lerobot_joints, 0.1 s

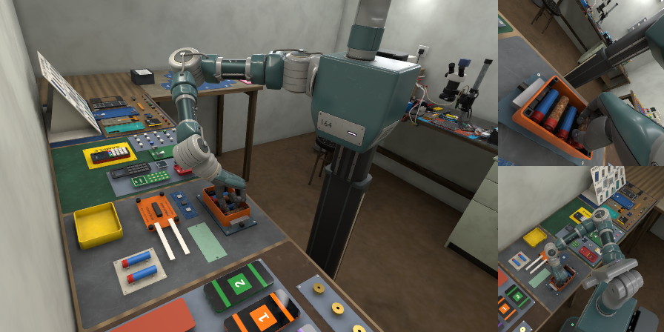R joints 83 59 -112 114 -64 71 54, 320 -152 36, 5 24 -97, -97 24 1, 4, tips 15 33 125, 16 60 125, 6 44 75, -10 40 66, -21 39 59. Torso joints 743. Base. Camera 792 325 591, -64 -57 -52, -70 71 8
{"j1.pos": 83.1, "j2.pos": 58.6, "j3.pos": -112.1, "j4.pos": 114.4, "j5.pos": -63.7, "j6.pos": 71.3, "j7.pos": 53.5, "grip.pos": 4, "thumb_x.pos": 15.1, "thumb_y.pos": 32.7, "thumb_z.pos": 124.6, "index_x.pos": 15.6, "index_y.pos": 59.8, "index_z.pos": 125.3, "middle_x.pos": 6.1, "middle_y.pos": 43.6, "middle_z.pos": 74.7, "ring_x.pos": -9.6, "ring_y.pos": 39.9, "ring_z.pos": 66.5, "little_x.pos": -21.4, "little_y.pos": 39.0, "little_z.pos": 59.5, "t1.pos": 743.1, "forward.pos": 0.0, "left.pos": 0.0, "turn_left.pos": 0.0}

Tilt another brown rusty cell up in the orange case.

{"j1.pos": 83.7, "j2.pos": 57.9, "j3.pos": -112.0, "j4.pos": 114.8, "j5.pos": -63.9, "j6.pos": 71.3, "j7.pos": 55.0, "grip.pos": 7, "thumb_x.pos": 12.2, "thumb_y.pos": 32.1, "thumb_z.pos": 124.6, "index_x.pos": 12.8, "index_y.pos": 64.8, "index_z.pos": 125.9, "middle_x.pos": 5.7, "middle_y.pos": 43.8, "middle_z.pos": 74.3, "ring_x.pos": -9.6, "ring_y.pos": 39.9, "ring_z.pos": 66.6, "little_x.pos": -21.3, "little_y.pos": 39.0, "little_z.pos": 59.5, "t1.pos": 743.1, "forward.pos": 0.0, "left.pos": -0.1, "turn_left.pos": 0.0}
